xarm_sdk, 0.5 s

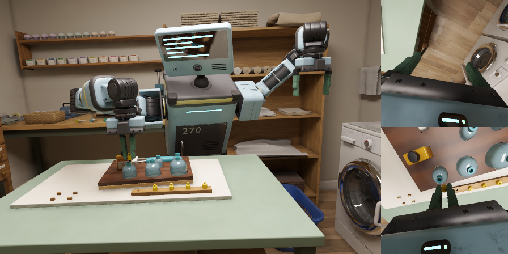R 530 -330 115, 1 0 -100, 17 99 1, 13. L 492 331 282, 0 0 -100, 0 100 0, 110. Base. Camera 1310 -259 344, -97 16 -19, 17 98 -4
right.set_servo_cartesian([529.5, -329.9, 115.1, 179.6, 0.5, 170.2])
right.set_gripper_position(103)
left.set_servo_cartesian([492.4, 331.5, 281.7, -180.0, 0.1, -180.0])
left.set_gripper_position(850)
base.move(0.0, 0.0, 0.0)

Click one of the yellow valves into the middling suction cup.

right.set_servo_cartesian([512.7, -335.4, 118.4, 179.7, 0.1, 170.2])
right.set_gripper_position(0)
left.set_servo_cartesian([492.6, 331.5, 281.5, -180.0, 0.0, -179.9])
base.move(-0.1, -0.1, 0.0)
